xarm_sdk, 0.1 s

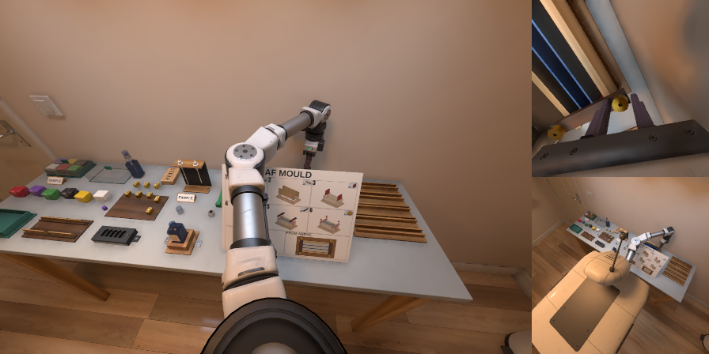R 888 -111 990, 0 1 -100, 97 -25 0, 36. Base. Camera 252 8 1487, 73 7 -68, 10 -100 0
arm.set_servo_cartesian([888.3, -110.8, 990.4, -179.7, -0.3, 75.4])
arm.set_gripper_position(279)
base.move(0.0, 0.0, 0.0)

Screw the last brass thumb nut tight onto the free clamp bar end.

arm.set_servo_cartesian([888.2, -110.9, 990.2, -179.8, -0.4, 102.0])
